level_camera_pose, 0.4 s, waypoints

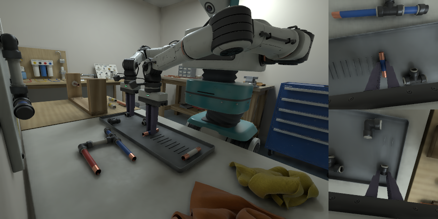R -176 260 817, 0 100 0, -71 0 70, 20. L -41 261 597, 0 100 0, -70 0 71, 16. Base. Camera 282, 1 27 96, 100 -5 0
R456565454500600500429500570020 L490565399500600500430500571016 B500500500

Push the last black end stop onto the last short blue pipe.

R456563454500600500429500570000 L490563399500600500430500571000
